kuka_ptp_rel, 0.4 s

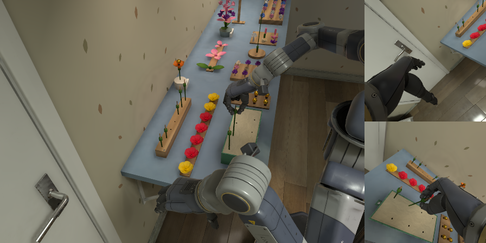R joints 35 72 -91 116 39 -82 67, 439 -48 192, 0 0 -100, 97 25 0, 8, tips 14 34 125, 24 56 126, 6 58 125, -10 41 65, -21 39 58. L joints 90 52 -37 119 67 -111 -4, 334 422 303, 0 0 -100, -100 0 0, 96, tips 15 12 123, 21 -106 124, 4 -106 125, -13 -107 122, -28 -104 102. Torso joints 590. Base. Camera 148 676 872, 43 -59 -69, -84 -54 -6

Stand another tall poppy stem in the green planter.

R: PTP_REL {A1 0.50, A2 -0.76, A3 -0.96, A4 -0.06, A5 -1.04, A6 0.64, A7 -0.02}
R: GRIP(3.9)
